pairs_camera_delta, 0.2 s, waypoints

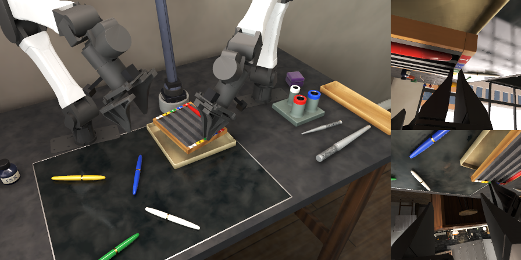R -146 -27 798, 57 75 33, 37 -60 71, 75. L 35 15 887, -53 83 16, 62 52 -59, 9. Camera 645, -1 -77 -64

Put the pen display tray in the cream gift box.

R: rotation rx=+0.1 ry=-0.1 rz=-0.1 grip=-1 | L: position x=-9 y=+2 z=+8 rotation rx=+0.0 ry=+4.2 rz=+3.2 grip=-9
